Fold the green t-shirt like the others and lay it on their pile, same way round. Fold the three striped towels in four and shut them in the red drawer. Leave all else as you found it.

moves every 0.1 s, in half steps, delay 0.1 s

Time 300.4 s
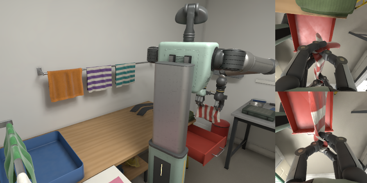C517 R662635559500600500575500566000t500498641i523502644m500514648r477495640e700539502 L638635587500600500575500566000t500503641i523505641m500485648r477496645e576533611

R498542500e498544502 L498542500e502546500
R498550500e498548502 L498552500e504550498
R498550498e498548502 L496550500e502548498
R498542498e498544502 L496544500e502544498
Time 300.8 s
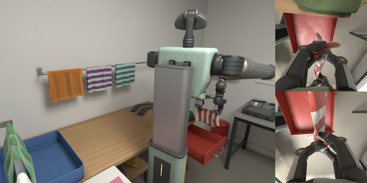C517 R662645560500600500575500566000t500498641i523502644m500514648r477495640e700548502 L638645587500600500575500566000t500503641i523505641m500485648r477496645e576542611

R498530500e500534502 L498532500e502536500
R498536498e500538502 L496536498e502540500
R498542498e500544502 L496542500e500546500
R498540500i500491495e498544502 L496542502e500546500
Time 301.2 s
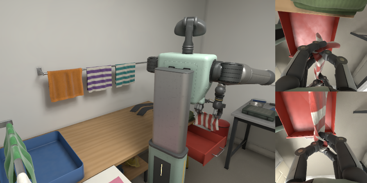C517 R662654559500600500575500566000t500498641i523501644m500514648r477495640e700557502 L638654587500600500575500566000t500503641i523505641m500485648r477496645e576551611

R500538500e498540502 L498538500e502542498
R498532498e500536502 L498532500e502536498
R498534498e500538502 L498536500e502538500
R498540498e500544502 L496540500e500544500
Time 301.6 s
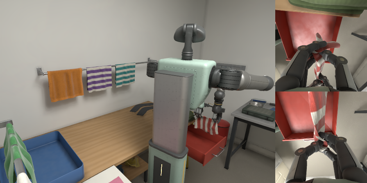C517 R662663560500600500575500566000t500498641i523501644m500514648r477495640e699566502 L638663587500600500575500566000t500503641i523505641m500485648r477496645e576560611

R498540498e500544502 L496540500e500544500
R500530500e500538500 L498530500e500538500
R500516500e500522500 L498516500e500524500
R498504498
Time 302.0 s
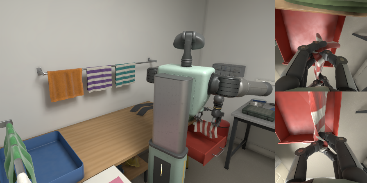C517 R662671560500600500575500566000t500498641i523501644m500514648r477495640e700575502 L638671587500600500575500566000t500503641i523505641m500485648r477496645e576569611

hold
hold
hold
hold
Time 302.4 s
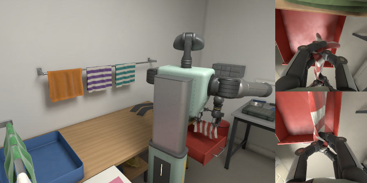C517 R662672560500600500575500566000t500498641i523501644m500514648r477495640e700576502 L638672587500600500575500566000t500503641i523505641m500485648r477496645e576570611

R504512500 L504512502
R508524504500502500500 L508524506
R512534506 L512534508500502500500
R516538506 L516538510
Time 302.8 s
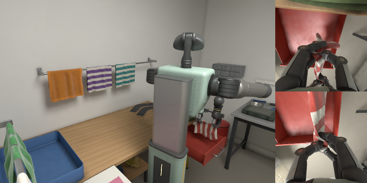C517 R664675560500600500575500566000t500498641i523501644m500514648r477495640e699577502 L640675587500600500575500566000t500503641i523505641m500485648r477496645e577571610

R516542506 L518542510
R516542506 L516540510
R514536506500502500500 L512536508
R510528504 L510528508500502498500
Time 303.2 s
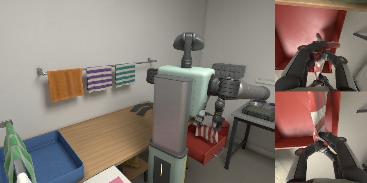C517 R667684562500600500576500565000t500498641i523501644m500514648r477495640e698582503 L644684589500600500575501566000t500503641i523505641m500485648r477496645e581577607

R506516502 L506516504
hold
hold
L496498500
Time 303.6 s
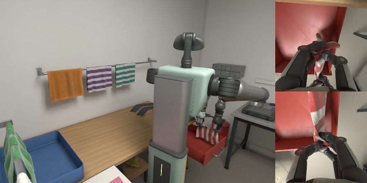C517 R669687563500600500576500565000t500498641i523501644m500514648r477495640e697584503 L645688590500600499576500565000t500503641i523505641m500485648r477496645e582579605

hold
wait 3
R498500500502500498500
R502504502504500496500 L500504502504500498500
R504510502504500494500 L504510506506500494500
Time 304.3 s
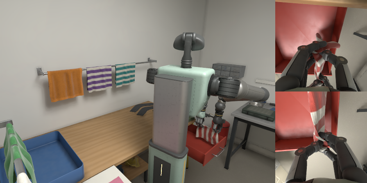C517 R669687563500600501576499565000t500498641i523501644m500514648r477495640e697584503 L645687590500600500576500565000t500503641i523505641m500485648r477496645e582579605

R504514504506500492500 L504516506508500492500
R504516504508500490500 L502518506508498492500
R502520502510500490500 L500520502508498490500
R500522500510500490500 L498520500510500488500t500482489
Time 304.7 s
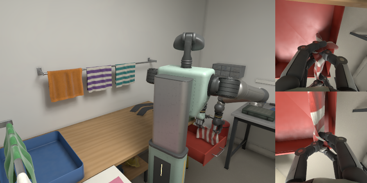C517 R670691564506600505576492564000t500498641i523501644m500514648r477495640e697586503 L647691591505600505576493565000t500503641i523505641m500485648r477497645e581581605

R498522496510498488500e498510500 L494522498512500488500
R492522492510498488500 L492524496512500488500
R484524486510500488500 L484524488510500488500
R480524480512500488500e494532486 L478524482510500488500
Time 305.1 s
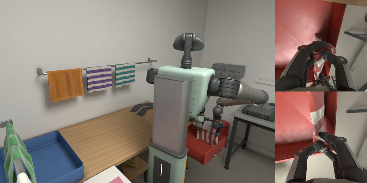C517 R670696564514598512575482564000t500498641i523501644m500514648r477495640e697589502 L646696591514598512575481564000t500503641i523505641m500485648r477496645e579584606

R476526478512500488500e494544478 L476524480510500488500
R476526478510500490500e492548476 L476526480510500490500
R478526478508500490500e490548474 L476526480510500490500
R478526478508500490500e488548472 L474526478508500490500
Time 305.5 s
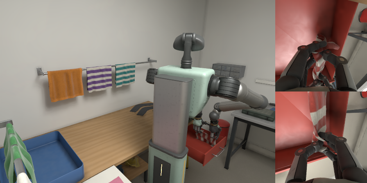C517 R665701560522596519573471562000t500498641i523501644m500514648r477495640e695597498 L642702588522596519573471562000t500503641i523505641m500485648r477497645e575589608

R476526476510500490500e486548470 L474526478508498490500
R476524476510500490500e486544470 L474524480508498490500e494518496
R478522478508500490500e486540470 L476522480508500492500
R478520478506500492500e486536472 L476520480508500492500
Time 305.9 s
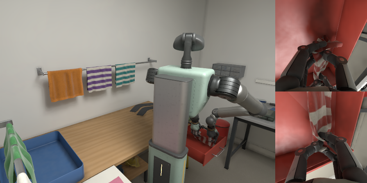C517 R660707556529592525570462560000t500498641i523501644m500514648r477495640e692607492 L637707583529592525570462560000t500503641i523505641m500485648r477497645e573593607

R480520478506500492500e490532472 L476520480508500492500
R480518480508500492500e492526476 L478518484506500492500e482528498
R482516482506500492500e494516486 L480514484506500494500e476530498
R482514482506500494500e494508494 L480512484506500494500e480524498
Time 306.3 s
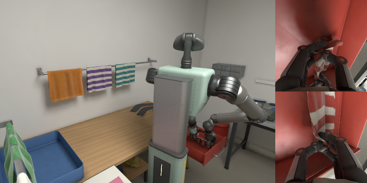C517 R656712552534589530568455558000t500498641i523501644m500514648r477495640e689614486 L633712579534589529568455558000t500503641i523505641m500485648r477497645e571598606

R484510484506500496500 L484512486504500494500
R486508486504500496500 L486510490504500496500
R492504492 L490504494502500498500
R498502496
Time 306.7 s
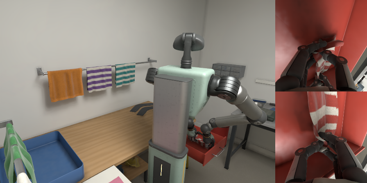C517 R653714549538587533566450556000t500498640i523501644m500514648r477495640e688615486 L629714577537587532566451556000t500503641i523505641m500485648r477497645e568602606

hold
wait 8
R500500496i500491496 L496500500
R498500496t500512493i500494497m500481492r500503501 L496500498t500487493i500498501m500519493r500507497
R496500494t500499500i500504500m500491496r500512504 L494500496t500501500i500489504m500509496r500498500
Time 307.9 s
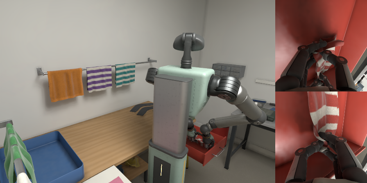C517 R652715549538587533566450556000t500498640i523501644m500514648r477495640e688615486 L629715576538587532566450556000t500503641i523505641m500485648r477496645e568602606

R492500492t500492504i500508502m500495498r500514506 L490500494t500508504i500486505m500506498r500494502
R490498490t500486504i500512502m500500498r500517505 L488498490t500513504i500482505m500501498r500490502
R486496488t500488504i500509502m500498498r500510503 L486496486t500511504m500504498r500494501
R482496484t500488502i500507501m500503499r500508501 L482496484t500512502i500491501m500499498r500494500
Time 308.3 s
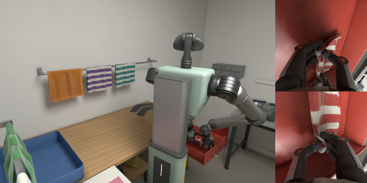C517 R651715548538587533566450556002t500492643i523508645m500512647r477507645e688616486 L627715575538587532566450556003t500508643i523493645m500487647r477491646e568602606

R478496480t500491501i500507501m500506500r500507501 L478496480t500509501i500493500m500495500r500494500
R476496478t500491500i500509500m500510500r500509500e494514484 L476496478t500509500i500492500m500490500r500491500
R476494478t500491500i500511500m500511501r500511500 L476494478t500509500i500490500m500488501r500489500
R474488478t500489500i500512500m500512501r500512500 L476488476t500510499i500489500m500488500r500488500
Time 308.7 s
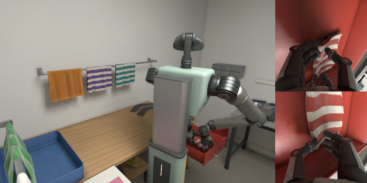C517 R647714544538587533566450556019t500480645i523517647m500517646r477517647e687618484 L623714571538587532566450556018t500520645i523483646m500484646r477483647e566603606

R474480482498500502500t500490500i500510500m500510500r500510500 L478480478498500502500t500510500i500490500m500489500r500489500
R476468484494500506500m500507500 L480468482494500506500r500493500
R482456486492500510500 L486456486492500508500
R492454492492500510500 L494454494492500510500
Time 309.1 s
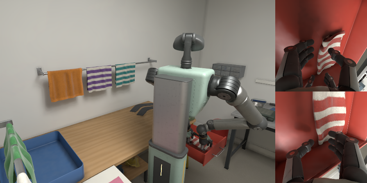C517 R641710540536588531567453557042t500470645i523529647m500529647r477529647e685623476 L618710567536588530567453557041t500530645i523471647m500471646r477471647e562604607

R500458500494500506500 L500456500494500508500
R502458506494500504500 L502460502494498506500
R504458506494500506500 L504460504494498506500
R508456506494500506500e371552438 L506456506494500508500
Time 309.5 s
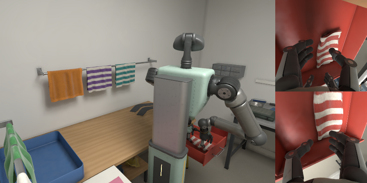C517 R640700540530592526570460560045t500468645i523530646m500530647r477530647e668636455 L618700566531592526569460560044t500532645i523470647m500469646r477470647e559604609

R514450512496502504500e359544460 L510452510494500508500
R516450512494502506500e356536486 L512450512494500508500
R518446514494502506500e356528514 L516448516494500508500e526446514
R524438524494502506500e361518554 L524442522492500508500e538418518
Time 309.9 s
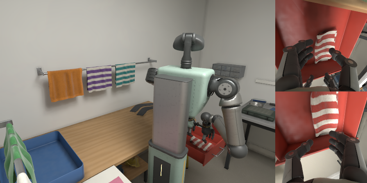C517 R643691541524595522572468562045t500468645i523530646m500530647r477530647e636647445 L619690568525594521572467562045t500532645i523470647m500469646r477470647e561598611

R526440526492500506500e385510576 L526444524492500508500e534416514
R514464516496500504500e445502551 L516466516496500506500e518452506
Re490502518 L504488504
hold
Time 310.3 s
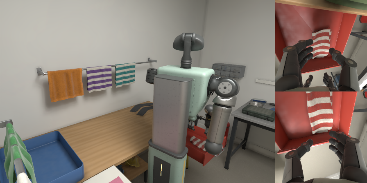C517 R648680545519597517573474563045t500468645i523530646m500530647r477530647e612649457 L624680573520597517573474563045t500532645i523470647m500469646r477470647e567583613

R500496500
R500498502 L500494500t500502500i500498500m500498500r500498500
R500500510504498502500 L500476508500496498500e504466506
R502500514510496502500r500501500 L500458514502494496500e504448510
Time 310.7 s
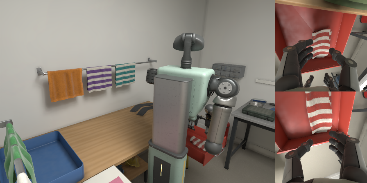C517 R648680545520596517573474563045t500468645i523530646m500530647r477530647e612649457 L624679573520597517573474563045t500532645i523470647m500469646r477470647e568583614

R502498516512496502500 L500452516502496496500t500504500i500497500m500497500r500497500e500448508
R502498516510496502500 L500452516502494496500t500502500i500498500m500498500r500498500e494450512
R504498518512496504500 L500450518502492494500t500505500i500496500m500496500r500496500e490454510
R504498520512494504500t500499500i500501500m500501500 L498450520500492494500t500502500i500498500m500499500r500498500e482458510
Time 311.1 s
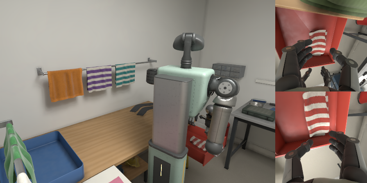C517 R649680549518595525572470563045t500468645i523530646m500530647r477531647e613649457 L625670576522596519570471566050t500535645i523467647m500467646r477467647e568572616

R504498522512494502500 L498454522500492494500t500504500i500496500m500496500r500496500e482452508
R506496524514494500500r500501500e516502496 L500458520502490494500t500502500i500498500m500498500r500498500e490450506
R508494522516496502500t500499500i500501500m500501500e520498492 L502462520502488492500t500503500i500497500m500497500r500497500e486462504
R508494522516496502500t500499500i500501500m500501500 L502466520500486492500
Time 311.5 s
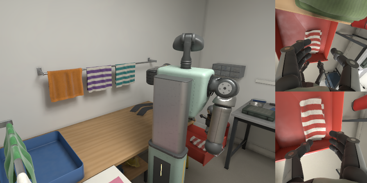C517 R650680554515593534570465563046t500467645i523531646m500531647r477531647e614650457 L625660581525594521564467570056t500538645i523464647m500464646r477464646e565561617

R510492522516494500500 L498472522500484490500
R510492524516494500500t500499500i500501500m500501500r500501500 L498474524502482488500
R510490526516494500500 L500472526500480486500
R514488526518496498500t500499500i500501500m500501500 L500474526498478484500
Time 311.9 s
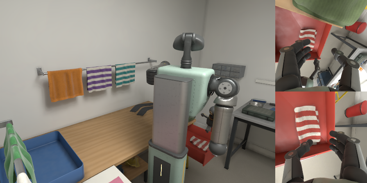C517 R652678560513588546567458561047t500467645i523532646m500532647r477532647e619649455 L625653587530592524552463577059t500539645i523462647m500462646r477462646e560557619

R516484526520496498500 L498476526498474484500
R514484522518494498500 L498478524498474484500
R510486518514496498500 L498482520498478484500
R510488514512498498500t500499500i500501500m500501500r500501500 L498486516498482486500
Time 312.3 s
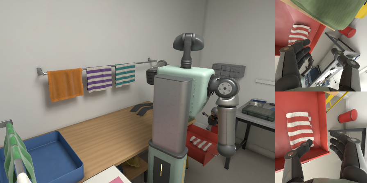C517 R656675566512581557564450558048t500466645i523532646m500532647r477532647e629648451 L626648593536589528532460586059t500539645i523462647m500462646r477462646e553556621

R510490514510498498500 L498488512498484488500
R508490512510498498500 L500488512498484490500
R508488512510498498500 L500490512498484488500
R510488510510498496500t500499500 L500490514498482488500
